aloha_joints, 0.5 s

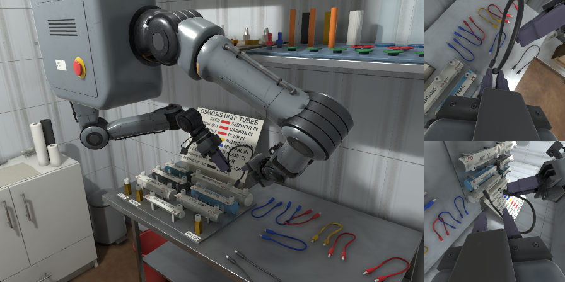R joints 5 68 -54 110 -10 13 -79, 374 -194 1115, 41 78 -48, -19 58 79, 36. L joints 4 8 -35 104 -52 -57 28, 374 -85 1106, 24 -55 -80, -90 -43 2, 12. Torso joints 733. Base. Camera -459 -790 1615, 69 63 -35, 67 -74 -3
[0.074, 0.132, -0.611, 1.808, -0.905, -0.992, 0.487, 0.13, 0.095, 1.187, -0.936, 1.919, -0.171, 0.218, -1.382, 0.39, 0.733, 0.000, 0.000, 0.000]

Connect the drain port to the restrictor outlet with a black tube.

[0.095, 0.089, -0.592, 1.826, -1.007, -1.088, 0.561, 0.00, 0.183, 1.133, -0.851, 1.859, -0.502, 0.197, -0.574, 0.39, 0.733, 0.000, 0.000, 0.000]
